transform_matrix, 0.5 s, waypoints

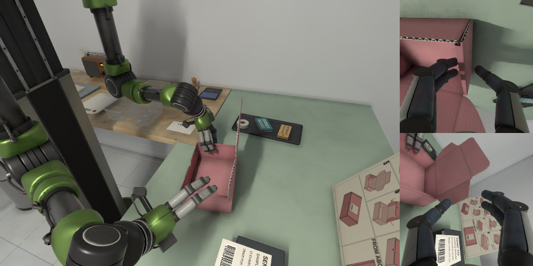R 501 -210 203, 58 82 -5, 35 -19 92, 55, tips 0 -37 146, 12 36 147, -12 35 147. L 465 117 61, 36 -19 -91, 11 98 -16, 30, tips 0 24 145, 12 -23 147, -12 -23 147. Base. Camera 580 -496 588, -21 78 -59, 97 23 -4
right matrix: -0.737 0.354 0.576 0.501 0.545 -0.192 0.816 -0.210 0.399 0.915 -0.052 0.203; gripper: 0.055; thumb: 0.000 -0.037 0.146; index: 0.012 0.036 0.147; middle: -0.012 0.035 0.147
left matrix: -0.926 0.106 0.362 0.465 0.037 0.981 -0.192 0.117 -0.375 -0.164 -0.912 0.061; gripper: 0.030; thumb: 0.000 0.024 0.145; index: 0.012 -0.023 0.147; middle: -0.012 -0.023 0.147
base: 0.000 0.000 0.000

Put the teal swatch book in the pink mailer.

right matrix: -0.737 0.354 0.576 0.501 0.545 -0.192 0.816 -0.210 0.399 0.915 -0.051 0.203; thumb: 0.000 -0.038 0.146
left matrix: -0.930 0.092 0.356 0.456 0.029 0.984 -0.178 0.154 -0.367 -0.155 -0.917 0.104; gripper: 0.107; thumb: 0.000 0.065 0.146; index: 0.012 -0.064 0.147; middle: -0.012 -0.065 0.147
